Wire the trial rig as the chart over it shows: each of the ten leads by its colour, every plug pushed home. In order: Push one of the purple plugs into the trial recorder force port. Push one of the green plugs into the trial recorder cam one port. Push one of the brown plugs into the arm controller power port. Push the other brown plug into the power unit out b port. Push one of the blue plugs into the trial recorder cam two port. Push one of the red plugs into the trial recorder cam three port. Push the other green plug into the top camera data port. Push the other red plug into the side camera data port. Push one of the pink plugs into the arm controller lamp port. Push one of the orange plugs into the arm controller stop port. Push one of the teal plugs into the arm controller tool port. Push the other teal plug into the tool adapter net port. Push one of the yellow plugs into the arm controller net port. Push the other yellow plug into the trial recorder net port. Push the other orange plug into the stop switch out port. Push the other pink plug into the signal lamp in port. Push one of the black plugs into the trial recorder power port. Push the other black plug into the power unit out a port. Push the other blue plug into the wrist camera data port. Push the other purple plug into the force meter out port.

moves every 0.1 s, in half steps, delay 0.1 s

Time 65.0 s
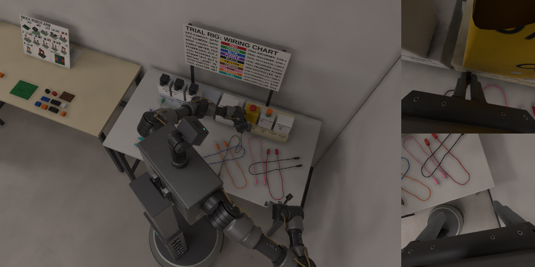C561 R595916363517593533589500455110e595844280 L563950506518588545593500463012e491866489

L497500496
hold
hold
L497498496500500500514
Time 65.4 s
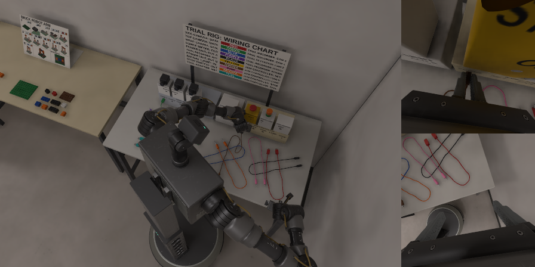C561 R596916364517593533589500455110e595844280 L563950506518587546593500464012e490867489

L499498497500500500513
hold
hold
L496498495
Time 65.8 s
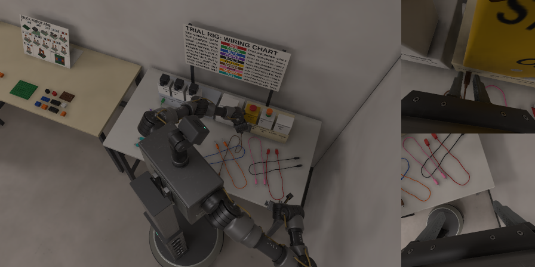C561 R596916364517593533589500455110e595844280 L563950506519587546593499464025e490867489

L491482484499502502500
L485466469499506502500e489498512
L483454456500518500500e478496520
L481452451502530501500e470496527
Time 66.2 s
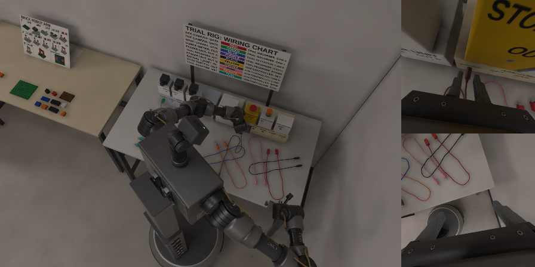C561 R596916364516593533589500455110e595844280 L561946501520587545592500460025e487867492

L480462453502538501500e469494528
L485474457500540500500
L486484463500540500500
L487490466499540502500
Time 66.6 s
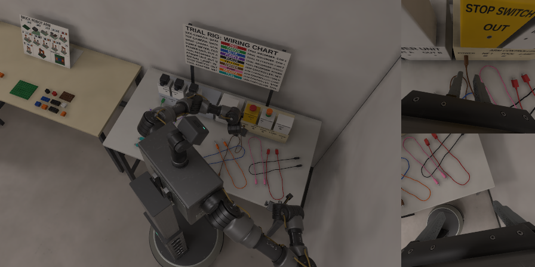C561 R595916363517593533589500455110e595844280 L557938491531586539578500438025e480865498

L485496465499540502500
L486496463500540500500
L485498465500540500500
L487498466498540499500e473482524
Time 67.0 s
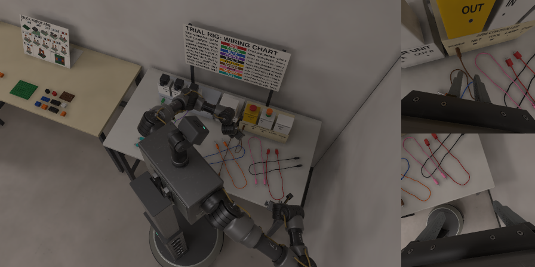C561 R596916363517593533589500455110e595844280 L555937485540587531561500420025e476864501

L487500466498540499500
L486500467500540500500
L486500467500540500500
L487500466500542500503
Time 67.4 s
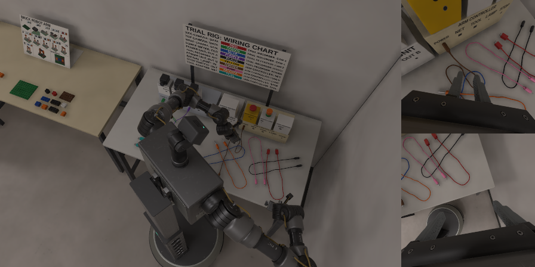C561 R596916363517593533589500455110e595844280 L551937477547587516532500405025e469861507

L484500466500540500500
L484500466500540500500
L484500466498540499500e487486511
L484500466498540499500
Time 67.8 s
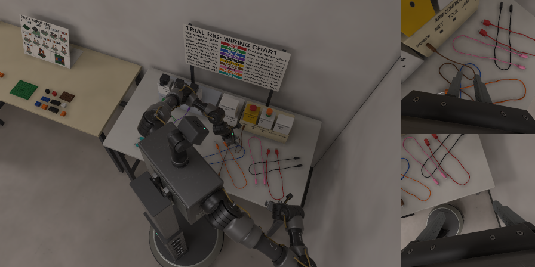C561 R596916363517593533589500455110e595844280 L549937471550587504508501400028e466860508

L484500466500540500500
L482500465500540500500
L482498465499540502500
L482500465499540502500
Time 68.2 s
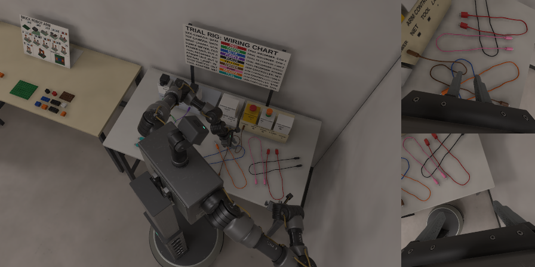C561 R596916363517593533589500455110e595844280 L545937463549587488475500403028e464857510

L482500465500540500500
L483500468500536500500
L490500481500524500500
hold
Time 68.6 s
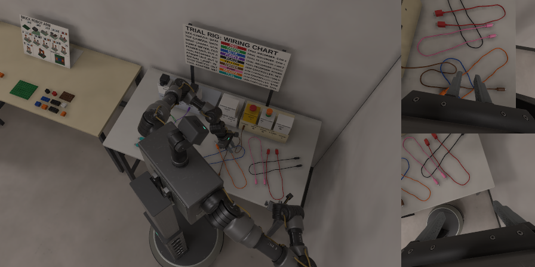C561 R596916363517593533589500455110e595844280 L542937457543587476451500413028e465856511

L498500499
hold
hold
L493500487500516500500
L485500473500532500500e512488502
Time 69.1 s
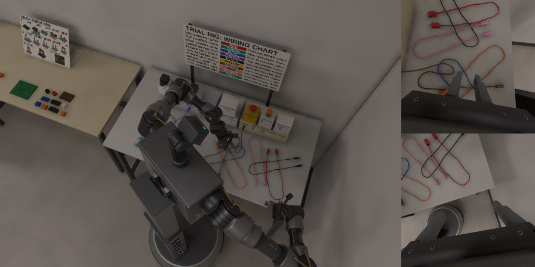C561 R596916363517593533589500455110e595844280 L541937456543587475449500414028e465856511

L481500467500538500500
L481500467500540500500
L481500467500540500500
L479500468499540502500
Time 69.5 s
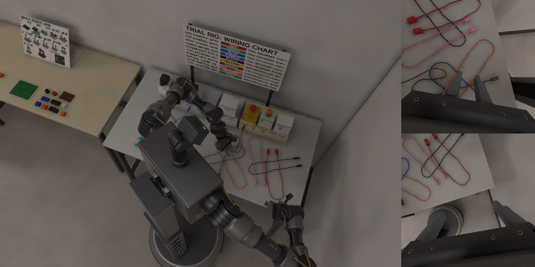C561 R596916363517593533589500455110e595844280 L538937449534587464427501432028e469854511

L479500468499540502500
L481500469500540500500
L479502468500540500500
L479502468500540500500
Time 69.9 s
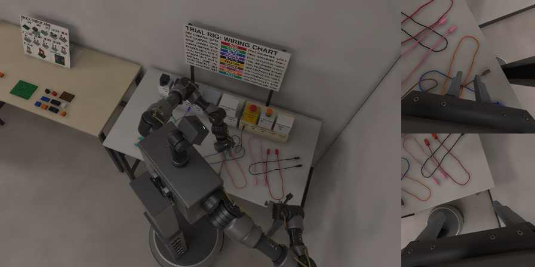C561 R596916363517593533589500455110e595844280 L533937443522587455410500455028e474852509

L481504469500540500500e536490488
L480506471500540500500e540490485
L480510471500538500500e539494483
L480518471500538500500
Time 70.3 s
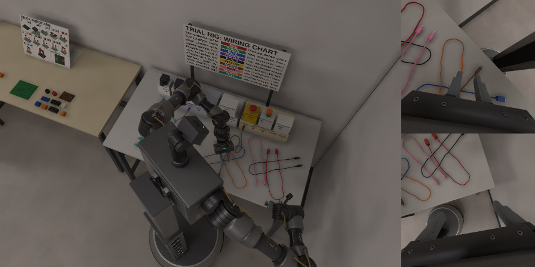C561 R596916363517593533589500455110e595844280 L529938437509587451402500483028e481851506

L480530473500540500500
L479540472499542502500
L479546475499540502500
L483546477500538500500
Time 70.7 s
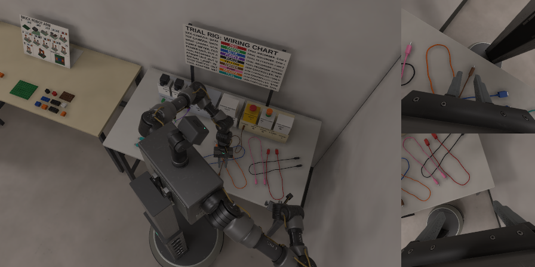C561 R596916363517593533589500455110e595844280 L525944432496587450400500508028e488852501

L485542481501528498500
L488532484502518501500
L491518491502508501500
hold
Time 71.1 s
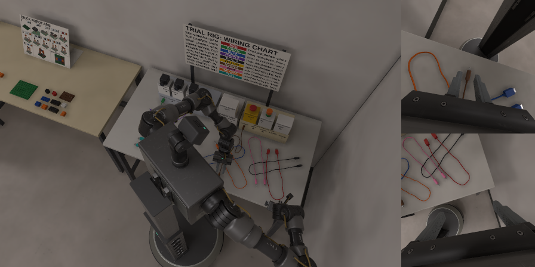C561 R596916363517593533589500455110e595844280 L522953427485587452404500529028e495857493

hold
hold
hold
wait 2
L497518496
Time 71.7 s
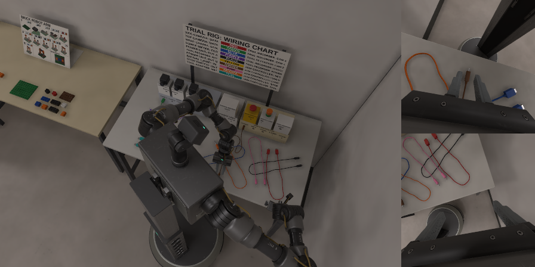C561 R596916363517593533589500455110e595844280 L522953427485587452404500529028e494857493

L494536494
L494546494
L496546498
L500534500
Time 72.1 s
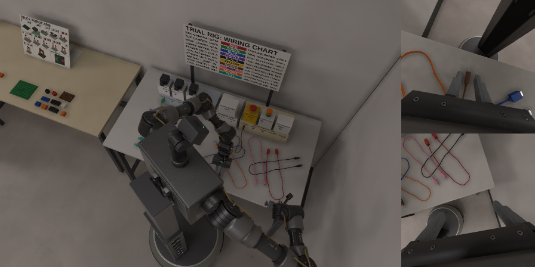C561 R596916363517593533589500455110e595844280 L521960426485587452404500529028e494860491

L500518500
hold
hold
L500500500500500500472
hold
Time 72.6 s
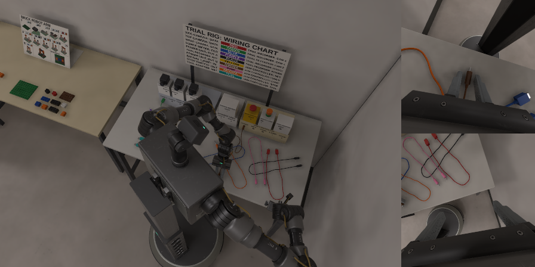C561 R596916363517593533589500455110e595844280 L521964426485587452404500529028e494863489

hold
hold
L499496502
L502476505500494500500
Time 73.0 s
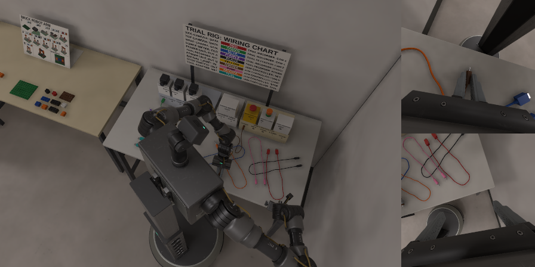C561 R596916363517593533589500455110e595844280 L521964426485587452404500529012e494863489

L503452511500486500500
L506426519500474500500e469460556
L507410524498466499500e457452566
L510400528498460499500
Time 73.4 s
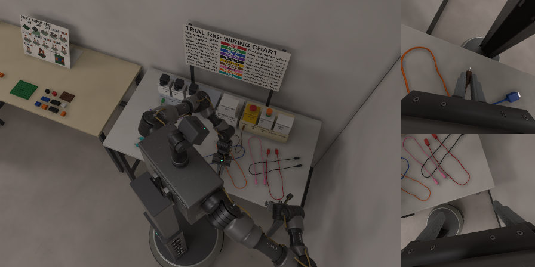C561 R596916363516593533589500455110e595844280 L522955428490587452402500520012e491859495

L510396528500460500500
L511398531499460502500
L512404532499460502500
L511430534499458502500
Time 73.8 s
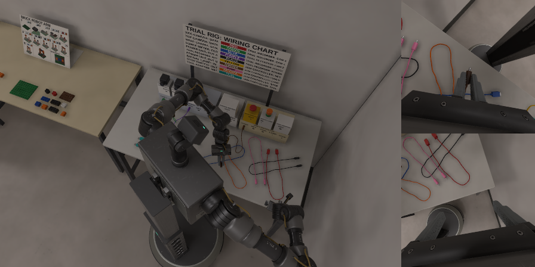C561 R596916363517593533589500455110e595844280 L524932435506587451401500488012e478846510

L511456534498460499500
L511480534498460499500e459490521
L511490531500462500500
L506498522500474500500
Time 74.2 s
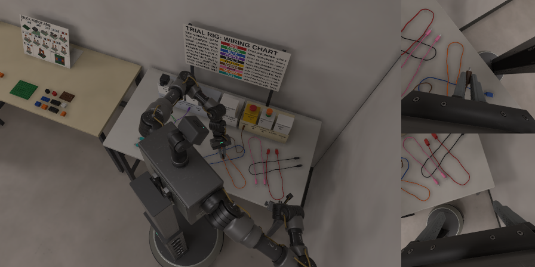C561 R595916363517593533589500455110e595844280 L527923442520587454408500460012e470843515

hold
L502500501
hold
hold
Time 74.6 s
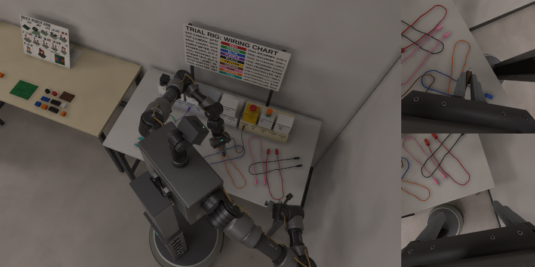C561 R596916363517593533589500455110e595844280 L527923444524587456412500453012e469844515

hold
L504502514500484500500
L507506529500468500500
L509508537500460500500
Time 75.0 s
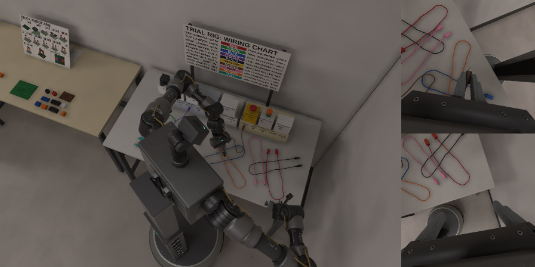C561 R596916363517593533589500455110e595844280 L528923445525587457414500449012e468844515

L509508537500458500500
L509510537500460500500
L510512535500460500500
L511512538501458498500
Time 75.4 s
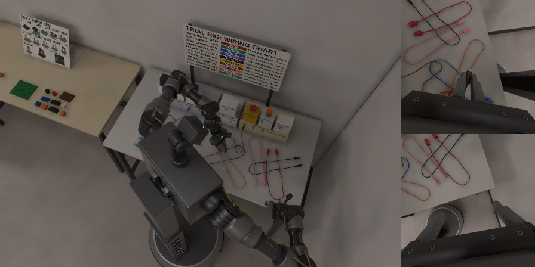C561 R595916364517593533589500455110e595844280 L530925452536587465432499427012e461846516

L509510537501458498500e481508501
L508510539500460500500
L508510539500460500500
L508512539500460500500
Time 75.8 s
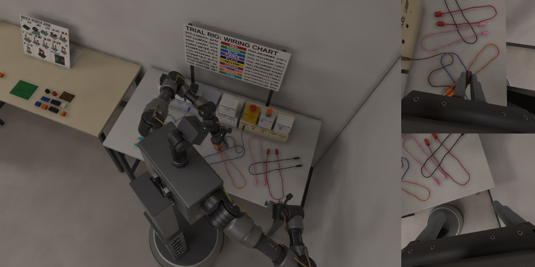C561 R596916363517593533589500455110e595844280 L532927460545587477456500410012e457848517

L509512537500460500500
L508512539500460500500
L507512538502458501500
L507512538502458501500
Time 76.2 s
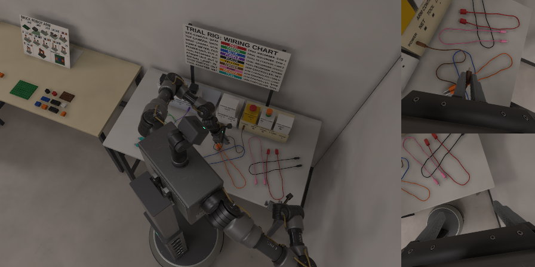C561 R596916363517593533589500455110e595844280 L534930468549587491483499402012e455851516

L508512536501460498500
L507512538501460498500e507508495
L504512539500458500500
L506510540500458500500
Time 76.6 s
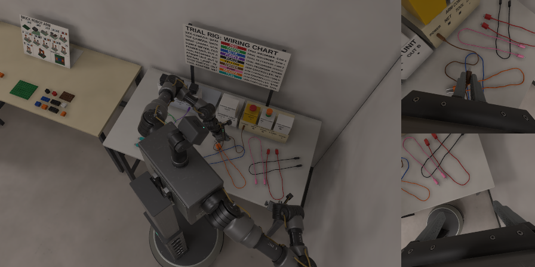C561 R596916363517593533589500455110e595844280 L535933475550587506512500401012e456853515

L505512537500460500500
L505512537500460500500
L504514539500460500500
L504514539502460501500
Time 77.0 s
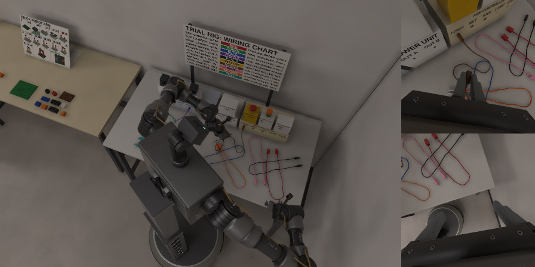C561 R596916363517593533589500455110e595844280 L537935483546587520540499409012e458856513

L504514539502460501500e531510485
L505516537500458500500
L505518537500458500500
L505524537500460500500
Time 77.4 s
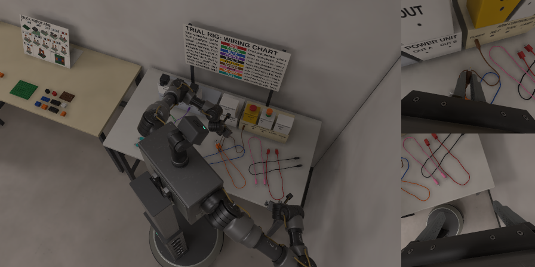C561 R596916363517593533589500455110e595844280 L538938491538587532565500424012e464858510

L505528537500460500500
L507534538500460500500
L507538538502460501500e521536466
L507536538502466501500e511540467
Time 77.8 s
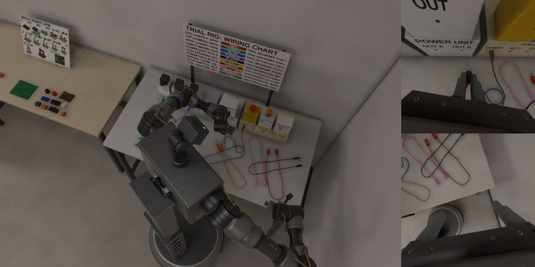C561 R596916363517593533589500455110e595844280 L539945500526587543586500449012e470866503

L506530535500474500500e504534472
L507516533500486500500
L507504529501494498500
L505500516
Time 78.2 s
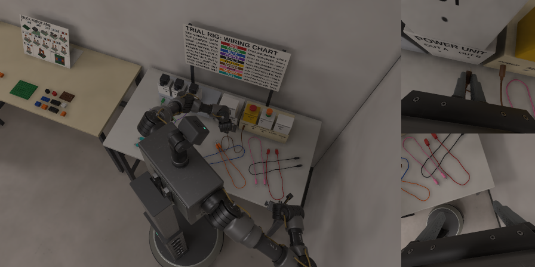C561 R596916363517593533589500455110e595844280 L540950507518587546593500463012e470870500

hold
hold
hold
hold
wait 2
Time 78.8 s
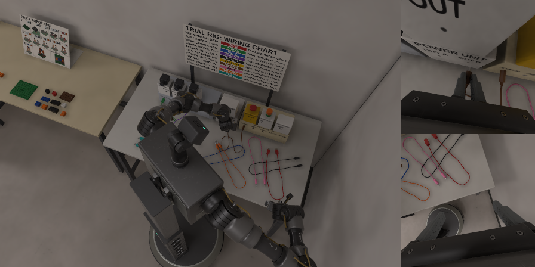C561 R596916363517593533589500455110e595844280 L541950509518587547593500464012e470869500

L498500508
L495500513
L498500517
L502500517
L505500516
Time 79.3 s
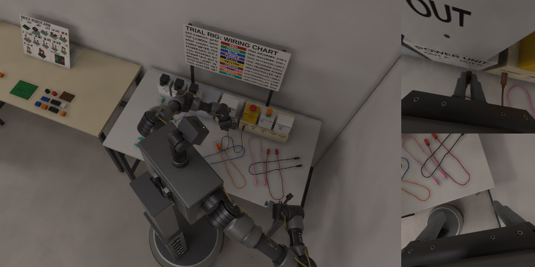C561 R596916363517593533589500455110e595844280 L541950511518586547593500464012e470868501

L507500517
L509500521
L510500524
L508500523
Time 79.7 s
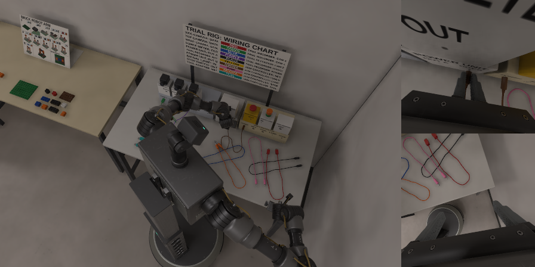C561 R595916363517593533589500455110e595844280 L541950513518587546593500463012e471867501

hold
hold
L502500505
L499498497
hold
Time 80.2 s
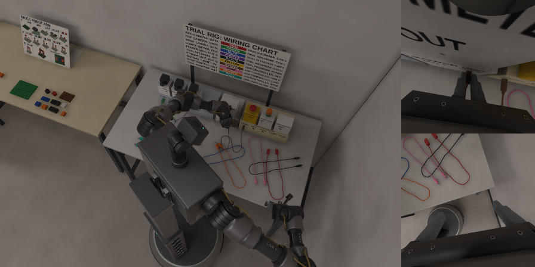C561 R595916363517593533589500455110e595844280 L542950514518587546593500463012e470867501

L499498497
hold
L499498497
hold
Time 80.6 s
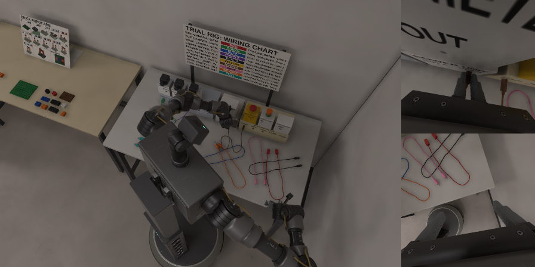C561 R596916364517593533589500455110e595844280 L542950514518587547593500464012e470868501

L499498497500500500515
L499498497500500500513
hold
hold
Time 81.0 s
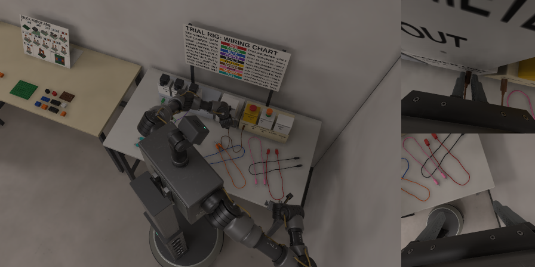C561 R596916364517593533589500455110e595844280 L542950514518587547593500464025e470868501

R487506495500494500475 L494492490
R463516489503486499500 L487476477499502502500
R436526479505476498460 L474460463497512501505e477496513
R418534471506470497460 L459450457497526501500e459486525
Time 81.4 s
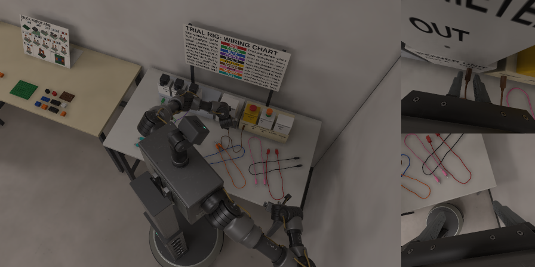C561 R591919362515592535592500461095e592844276 L540947510519587546593500462025e468868502

R411536467506466497460 L446448461496534503503
R406538467507464499461 L435450469495538504500
R406540467507464499500 L429456480495540504500
R405540466507466499500 L425458484495540504500
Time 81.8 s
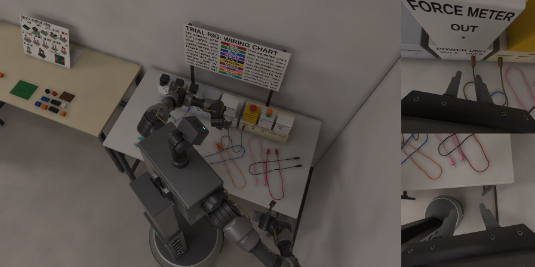C561 R575926356508591541598500481044e586844268 L530937503527588539583500444031e458865508

R405540466509466500500 L422458485495540504505
R409538466509464500500 L420458484494540506500
R415536467507466499500 L419460485494540506500
R426532473506472501500 L423460487495540504500e404444521
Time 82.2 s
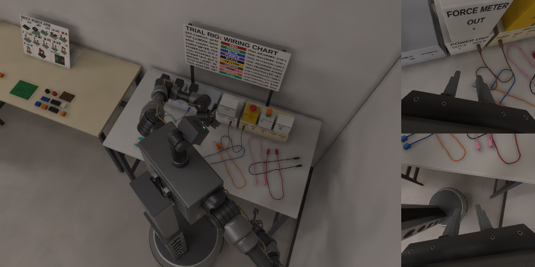C561 R556934349497589546600500506034e578845261 L515929500533590528564500423036e439857515

R446522482504480500500 L424462488495540504500
R473512492 L426462489497540505500
L431466489497538505500
L440470490497534505500
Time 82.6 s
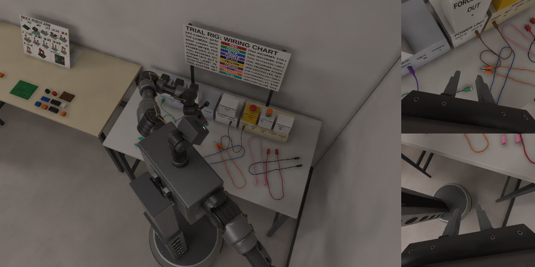C561 R544939346490587548598499521034e574848259 L499921498537592516540500408036e421846518

L458478493498524504500
L480490496499512502500
L496498500
hold
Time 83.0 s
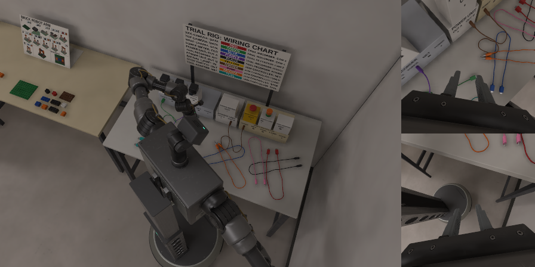C561 R544939345490587548598500521034e574848259 L490916496537593509524500403036e410839517

hold
hold
B500500503
B500500509
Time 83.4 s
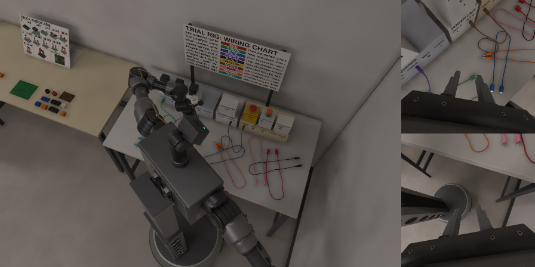C561 R544939346490587548598500521034e574848259 L490916496536593509524500403036e410839517

B500500517
B500500524
L497500501 B500500530
B500500536
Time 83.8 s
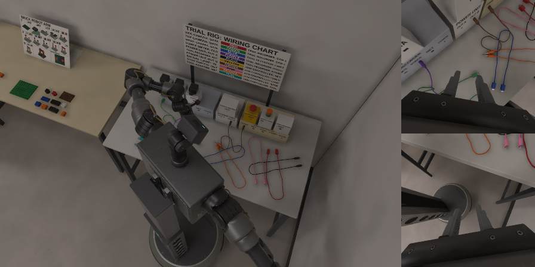C561 R545939349488587547597500525034e579848264 L484916497536593511528500404036e403839515

B500500542
B500500548
R502500501 B500500553
R501500503500498500500 L497500501 B500500559
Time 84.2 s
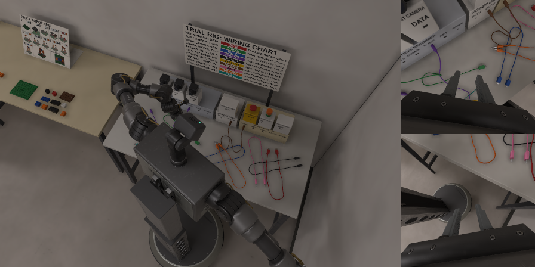C561 R547939359482587545593500537034e591848279 L468916499534593515540500408036e385839506

B500500563
B500500567
B500500571
B500500574
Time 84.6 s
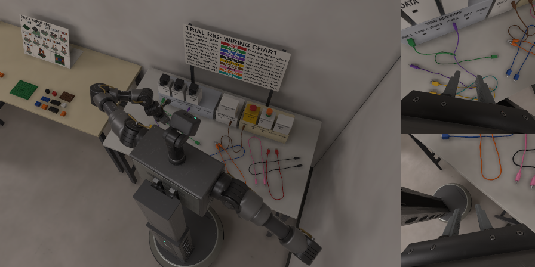C561 R547939376473587541583500555034e606848305 L442916497531593521557500418036e360839487

B500500577
B500500580
B500500581
B500500583
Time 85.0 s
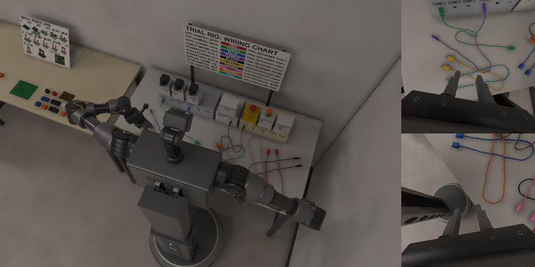C561 R544939395465587533568500573034e617848340 L413916488525593528574500433036e335839460

B500500583
B500500584
B500500583
B500500582
